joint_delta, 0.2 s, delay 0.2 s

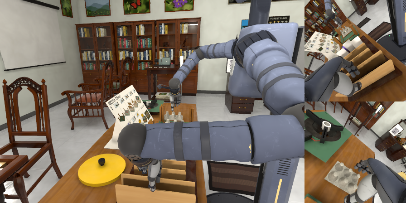R joints 86 43 -124 104 -122 87 -27, 477 -311 71, 0 1 -100, 17 -99 -1, 82, tips 15 -2 125, 21 95 126, 3 95 126, -12 96 122, -28 95 107. L joints -32 66 26 93 107 -83 -92, 325 485 120, 0 0 -100, -18 98 0, 19, tips 15 -30 124, 24 -64 126, 6 -64 125, -10 -40 66, -21 -39 60. Torso joints 739. Base. Camera 167 881 501, 35 -89 -30, -93 -36 -2

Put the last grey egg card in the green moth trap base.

R489518488465480465465499t500500500i500500500m500500500r500500500l500502499 L499500501501499500500501t500501500i500501500m500500500r500500499l500500500 B500500500
